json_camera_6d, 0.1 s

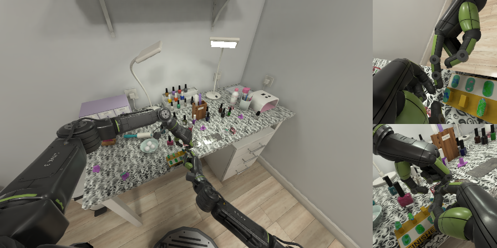R -24 187 621, -72 4 70, 48 -70 54, 0, tips 33 78 95, 27 109 122, 5 40 64, -10 37 59, -22 37 55. L -12 126 673, 2 70 71, -96 -20 22, 5, tips 17 -33 106, 18 -62 108, 6 -43 74, -10 -41 66, -21 -39 60. Base. Head 7 42. Camera 1333, 0 -74 -68
{"right": {"position": [-0.024, 0.187, 0.621], "rotation": [-0.508, -0.717, -0.477, 0.477, -0.696, 0.536], "gripper": 0.000, "thumb": [0.033, 0.078, 0.095], "index": [0.027, 0.109, 0.122], "middle": [0.005, 0.040, 0.064], "ring": [-0.010, 0.037, 0.059], "little": [-0.022, 0.037, 0.055]}, "left": {"position": [-0.012, 0.126, 0.673], "rotation": [-0.295, 0.684, -0.668, -0.955, -0.199, 0.218], "gripper": 0.005, "thumb": [0.017, -0.033, 0.106], "index": [0.018, -0.062, 0.108], "middle": [0.006, -0.043, 0.074], "ring": [-0.010, -0.041, 0.066], "little": [-0.021, -0.039, 0.060]}, "base": [0.000, 0.000, 0.000], "head": [0.120, 0.739]}

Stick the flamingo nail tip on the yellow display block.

{"right": {"position": [-0.006, 0.187, 0.605], "rotation": [-0.507, -0.718, -0.478, 0.478, -0.695, 0.537], "gripper": 0.000, "thumb": [0.033, 0.078, 0.095], "index": [0.029, 0.110, 0.122], "middle": [0.005, 0.040, 0.064], "ring": [-0.010, 0.037, 0.059], "little": [-0.022, 0.037, 0.055]}, "left": {"position": [-0.012, 0.118, 0.665], "rotation": [-0.294, 0.683, -0.668, -0.956, -0.199, 0.217], "gripper": 0.005, "thumb": [0.017, -0.033, 0.106], "index": [0.018, -0.062, 0.108], "middle": [0.006, -0.044, 0.074], "ring": [-0.010, -0.041, 0.066], "little": [-0.021, -0.039, 0.060]}, "base": [0.000, 0.000, 0.000], "head": [0.118, 0.738]}
